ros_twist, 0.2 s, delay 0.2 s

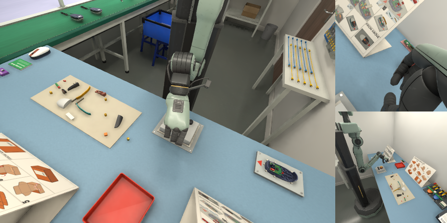R 457 -70 116, 7 3 -100, 100 -7 7, 7, tips 22 37 129, 24 75 130, 8 53 90, -14 49 80. Base. Camera 766 -152 621, -64 6 -76, -4 99 11

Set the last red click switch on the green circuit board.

twist: {linear: {x: -0.089, y: -0.238, z: 0.002}, angular: {x: 0.01, y: 0.02, z: -0.60}}
gripper: {position: 0.007}
thumb: {thumb_x: 0.000, thumb_y: 0.000, thumb_z: 0.000}
index: {index_x: 0.000, index_y: 0.000, index_z: 0.000}
middle: {middle_x: 0.000, middle_y: 0.000, middle_z: 0.000}
ring: {ring_x: 0.000, ring_y: 0.000, ring_z: 0.000}
cmd_vel: {linear: {x: 0.000, y: 0.000}, angular: {z: 0.00}}
